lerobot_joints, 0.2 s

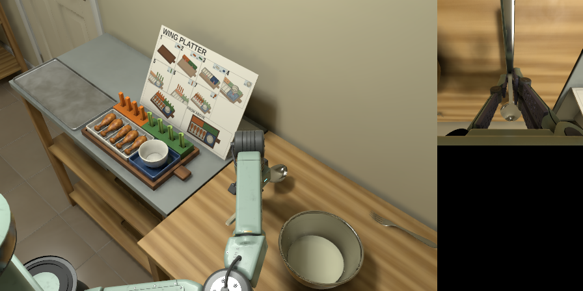R joints 54 102 -83 93 -85 89 -139, 798 -63 65, 18 0 -98, 1 100 0, 10. Torso joints 603. Base. Camera 209 -467 1035, 50 46 -74, 68 -73 0
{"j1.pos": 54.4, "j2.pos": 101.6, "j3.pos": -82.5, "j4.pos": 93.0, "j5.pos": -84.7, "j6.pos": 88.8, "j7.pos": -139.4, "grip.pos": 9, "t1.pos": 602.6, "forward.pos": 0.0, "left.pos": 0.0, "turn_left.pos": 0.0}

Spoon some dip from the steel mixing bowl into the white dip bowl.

{"j1.pos": 50.4, "j2.pos": 104.6, "j3.pos": -83.7, "j4.pos": 82.7, "j5.pos": -83.8, "j6.pos": 92.0, "j7.pos": -128.8, "grip.pos": 0, "t1.pos": 602.6, "forward.pos": 0.0, "left.pos": 0.1, "turn_left.pos": 0.0}
